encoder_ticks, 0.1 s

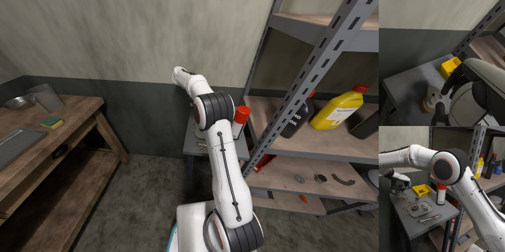R joints -10 37 67 -66 93 71, 753 -19 67, 1 0 -100, 18 -98 0, 9, tips 25 45 155, 25 88 157, 9 62 105, -14 57 93, -30 55 85. Torso joints 477. Base. Camera 23 146 616, 70 -9 -70, -13 -99 0
1939,2474,2811,1299,3103,2856,9,25,45,155,25,88,157,9,62,105,-14,57,93,-30,55,85,477,0,0,2048

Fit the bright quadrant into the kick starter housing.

1938,2478,2810,1295,3101,2862,8,25,45,155,25,87,156,9,62,105,-14,57,93,-30,55,85,477,0,0,2048
